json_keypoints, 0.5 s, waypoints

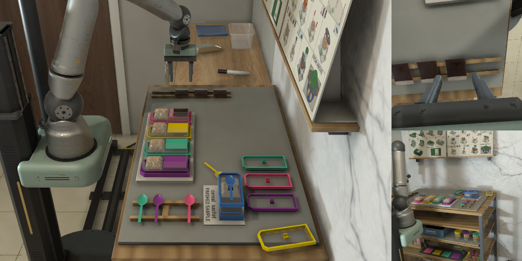R 390 258 83, 0 0 -100, -100 0 0, 58. Base. Camera 458 -1236 799, -1 85 -53, 100 1 0
{"arm": {"points": [390.3, 258.8, 202.8, 429.3, 258.2, 82.9, 351.6, 258.4, 82.8]}, "base": [0.0, 0.0, 0.000]}

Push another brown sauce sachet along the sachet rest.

{"arm": {"points": [389.9, 258.8, 185.7, 429.3, 258.7, 65.7, 350.9, 258.9, 65.6]}, "base": [0.1, 0.0, 0.000]}
